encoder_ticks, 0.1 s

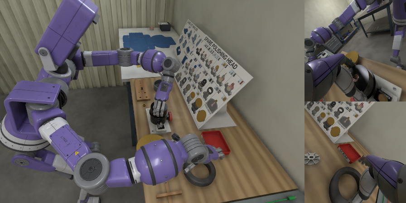R joints 107 57 -69 70 86 -59 -11, 647 -368 61, 0 0 -100, 94 34 0, 96, tips 15 -34 108, 21 128 109, 4 129 110, -13 129 106. L joints 118 10 -77 60 117 -86 -70, 535 -58 103, 0 -1 -100, 50 87 -1, 87, tips 17 5 124, 24 -96 127, 5 -97 126, -13 -94 122. Torso joints 365. Base. Camera 369 -699 703, 15 75 -65, 98 -17 3
3267,2699,1260,2840,3028,1373,1923,96,15,-34,108,21,128,109,4,129,110,-13,129,106,3390,2165,1169,2726,3374,1070,1253,87,17,5,124,24,-96,127,5,-97,126,-13,-94,122,365,0,0,2048

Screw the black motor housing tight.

3267,2698,1261,2837,3029,1374,1921,96,15,-34,107,21,129,109,4,129,110,-13,129,106,3391,2161,1167,2721,3373,1068,1253,95,14,11,123,23,-102,126,5,-105,126,-13,-103,122,365,0,0,2048
